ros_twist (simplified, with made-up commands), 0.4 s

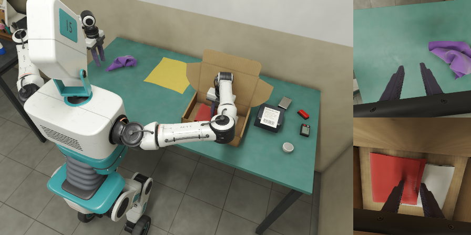R 466 -448 36, 0 0 -100, -5 -100 0, 40. L 497 266 138, 0 0 -100, 100 7 0, 40. Base. Camera -360 -579 1018, 58 25 -77, 40 -91 1

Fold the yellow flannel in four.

right_twist: {linear: {x: 0.000, y: -0.011, z: 0.024}, angular: {x: 0.00, y: 0.00, z: 0.00}}
right_gripper: {position: 0.040}
left_twist: {linear: {x: 0.000, y: 0.000, z: 0.000}, angular: {x: 0.00, y: 0.00, z: 0.00}}
left_gripper: {position: 0.040}
cmd_vel: {linear: {x: 0.000, y: 0.000}, angular: {z: 0.000}}
